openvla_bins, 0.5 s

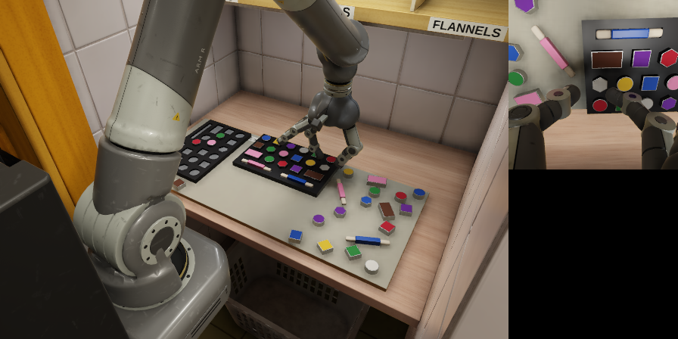R 187 -35 942, 3 78 63, -79 -37 49, 33, tips 0 -29 176, 30 125 157, 0 27 179, -30 125 157. Camera 647, -4 -78 -63

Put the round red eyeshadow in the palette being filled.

210 159 90 128 104 109 56 128 128 128 128 128 128 128 128 128 128 128 128
